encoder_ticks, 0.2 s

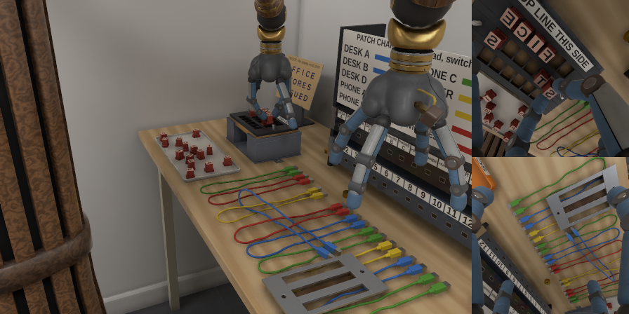R joints 100 91 -122 133 68 -66 -53, 359 -498 216, 0 0 -100, 0 100 0, 195, tips 0 -110 179, 109 0 179, 0 109 179, -109 0 179. L joints -62 83 119 93 -79 -61 125, 639 33 128, 0 0 -100, 94 -34 0, 15, tips 0 18 179, 135 0 167, 0 -17 179, -137 0 164. Torso joints 517. Camera -273 -792 550, 62 66 -42, 73 -69 0
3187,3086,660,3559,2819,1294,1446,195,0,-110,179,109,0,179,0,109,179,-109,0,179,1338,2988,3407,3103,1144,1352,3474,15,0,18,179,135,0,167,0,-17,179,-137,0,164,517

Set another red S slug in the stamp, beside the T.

3187,3086,660,3559,2819,1294,1446,195,0,-110,179,109,0,179,0,109,179,-109,0,179,1336,2986,3413,3109,1160,1358,3462,0,0,17,178,140,0,162,0,-14,178,-137,0,165,517
